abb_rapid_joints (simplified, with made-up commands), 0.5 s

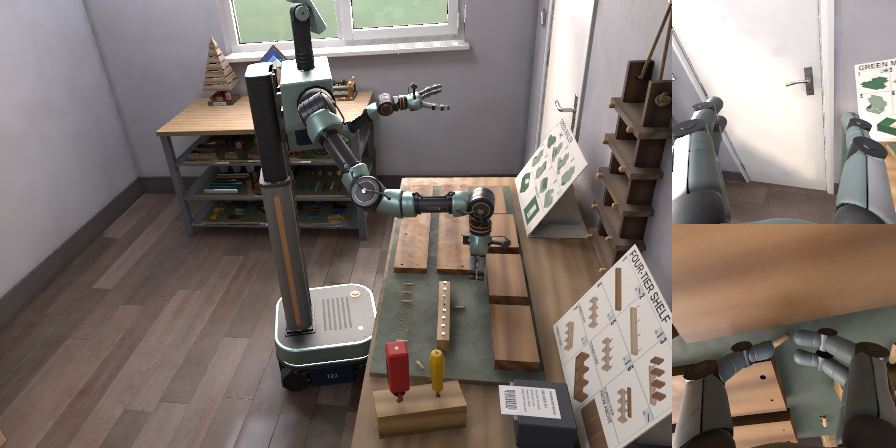R joints 26 46 61 41 -94 93, 484 -599 837, 0 0 -100, -40 -92 0, 19, tips 0 -18 129, 12 17 131, -12 17 131. L joints -5 14 128 0 -32 91, 588 268 1088, 100 -3 1, -2 -97 -24, 126, tips 0 75 145, 12 -74 147, -12 -74 147. Torso joints 707. Base. Camera 74 -1826 1784, 1 86 -51, 99 -7 -10
T_ROB_R: MoveAbsJ [25.7,46.4,61.0,41.0,-94.4,92.8], v10, fine, tool0;
T_ROB_R: g_MoveTo 18.7;
T_ROB_R: Set_thumb [0.0,-18.3,129.3];
T_ROB_R: Set_index [11.5,17.5,130.5];
T_ROB_R: Set_middle [-11.5,17.5,130.5];
T_ROB_L: MoveAbsJ [-5.3,14.5,128.2,-0.2,-31.9,90.7], v10, fine, tool0;
T_ROB_L: g_MoveTo 126.1;
T_ROB_L: Set_thumb [0.0,75.1,145.4];
T_ROB_L: Set_index [11.5,-74.1,146.5];
T_ROB_L: Set_middle [-11.5,-74.1,146.5];
Set_torso [707.4];
Set_base [0.0,0.0,0.0];

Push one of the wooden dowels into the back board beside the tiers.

T_ROB_R: MoveAbsJ [26.8,44.4,57.0,38.6,-91.4,89.7], v50, fine, tool0;
T_ROB_R: g_MoveTo 18.9;
T_ROB_R: Set_thumb [0.0,-18.2,129.4];
T_ROB_R: Set_index [11.5,17.8,130.7];
T_ROB_R: Set_middle [-11.5,17.8,130.7];
Set_base [0.0,-0.1,0.0];
